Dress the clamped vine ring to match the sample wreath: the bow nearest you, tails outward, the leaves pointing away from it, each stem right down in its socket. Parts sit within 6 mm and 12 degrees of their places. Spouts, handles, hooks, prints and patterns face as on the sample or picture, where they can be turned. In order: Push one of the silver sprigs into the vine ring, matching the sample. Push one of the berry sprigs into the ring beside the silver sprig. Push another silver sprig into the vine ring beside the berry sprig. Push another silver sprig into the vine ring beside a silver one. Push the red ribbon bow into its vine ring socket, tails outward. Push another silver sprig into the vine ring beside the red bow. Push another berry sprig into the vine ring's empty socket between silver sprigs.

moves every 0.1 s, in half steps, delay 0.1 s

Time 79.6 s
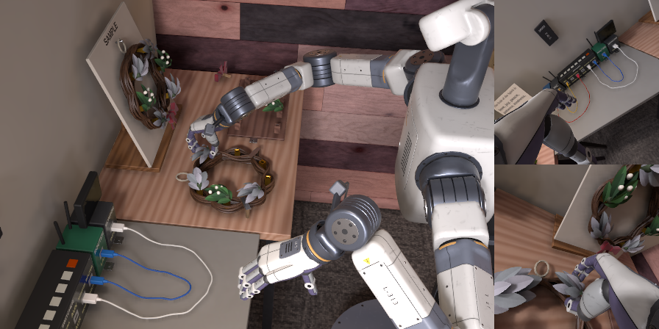C541 R472769573500600500416500554040t515522624i523577625m506576625r490543556l478542551e554727616 L516713414500600500599500488096t515512623i521394624m504394625r487393622l472396602e590713366

Rt503532489i499482496m500481494
Rt503529491i499484497m499482495
Rt503524494i499487498m499485496
R501500498498496503500t504526493i499487498
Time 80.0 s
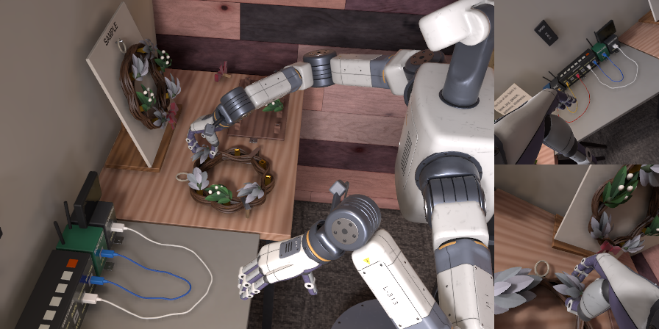C541 R472769573500600500416500554038t514522624i524576625m506574625r490543556l478542551e554727615 L516713414500600500599500488096t515512623i521394624m504394625r487393622l472396602e590713366

R506502499497490508500t504530490i498485497m499483495
R510506500496482512500t505535487i498483496m500481493
R510510503497484510500t505535487i498482496
R510514503497490508500
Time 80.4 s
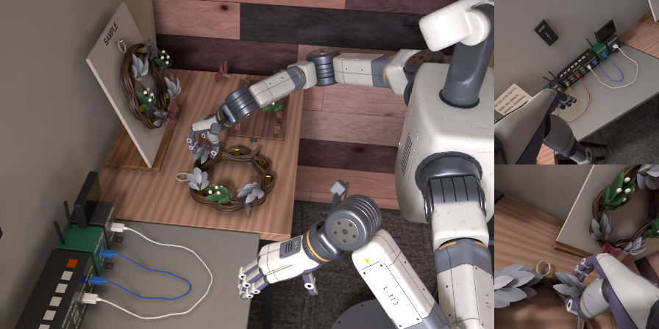C541 R472769572495600498412497548038t515523624i523576625m506574625r490543556l478542551e557727618 L516713414500600500599500488096t515512623i521394624m504394625r487393622l472396602e590713366

R509518505496496505500t503534488m499481494
R506522505496498502500
R508526506496498499500
R506530505
